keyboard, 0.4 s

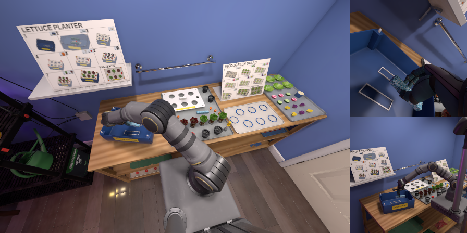R -294 647 406, 0 100 -4, 24 4 97, 15, tips 13 26 104, 20 53 105, 5 54 105. Base. Head -13 55. Camera 1521, 0 82 58, 100 0 0

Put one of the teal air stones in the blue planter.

> a21 f67 s8 q7 x14
